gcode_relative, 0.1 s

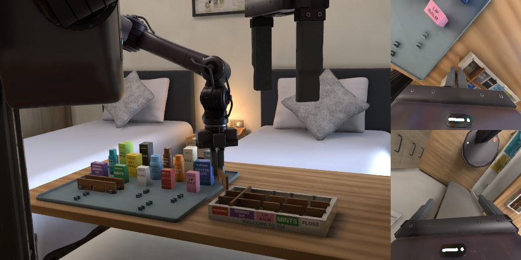R 290 -384 404, 0 0 -100, 0 100 0, 110. L 396 335 97, -1 -4 -100, 100 -3 0, 5. Base. Camera 105 -828 448, 19 96 -19, 98 -20 -4

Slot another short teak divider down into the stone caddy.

T2 G91 G1 X13.2 Y-9.9 Z1.2 A0.2 B0.3 C-4.1 S0.0
